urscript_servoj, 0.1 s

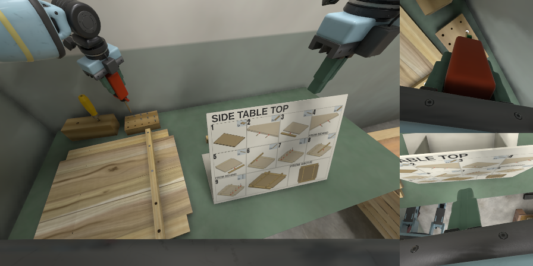R joints 143 48 -89 103 -68 106 -142, 463 -246 344, 1 0 -100, 34 -94 1, 0. L joints 138 34 -114 68 102 -78 91, 658 299 222, 18 5 -98, 86 -49 13, 42. Torso joints 405. Base. Head 0 50. Camera 191 0 516, 64 0 -77, 0 -100 0
servoj([2.5024, 0.8376, -1.5534, 1.7924, -1.1874, 1.8440, -2.4830]) # right
rq_move(255) # right
servoj([2.4012, 0.5944, -1.9895, 1.1879, 1.7888, -1.3671, 1.5944]) # left
rq_move(158) # left
set_torso([0.405])
set_base([0.000, 0.000, 0.0000])
set_head([-0.0015, 0.8735])

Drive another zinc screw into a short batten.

servoj([2.5023, 0.8390, -1.5533, 1.7941, -1.1872, 1.8438, -2.4828]) # right
rq_move(254) # right
servoj([2.3989, 0.5929, -1.9891, 1.1871, 1.7869, -1.3656, 1.5959]) # left
rq_move(181) # left
set_head([0.0003, 0.8726])
